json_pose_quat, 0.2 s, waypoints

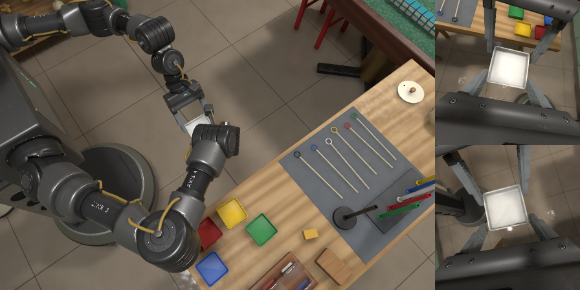R 478 -346 161, 3 48 -87, 100 -6 0, 89. L 483 -281 164, -3 -61 -79, -100 5 0, 79. Camera 291 -668 1045, 21 30 -93, 81 -59 -1
{"right": {"position": [0.478, -0.346, 0.161], "rotation": [0.172, -0.704, -0.664, -0.182], "gripper": 0.089}, "left": {"position": [0.483, -0.281, 0.164], "rotation": [0.235, 0.651, -0.686, 0.226], "gripper": 0.079}}

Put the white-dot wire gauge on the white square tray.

{"right": {"position": [0.478, -0.349, 0.162], "rotation": [0.173, -0.703, -0.665, -0.182], "gripper": 0.094}, "left": {"position": [0.482, -0.281, 0.164], "rotation": [0.235, 0.651, -0.685, 0.226], "gripper": 0.069}}
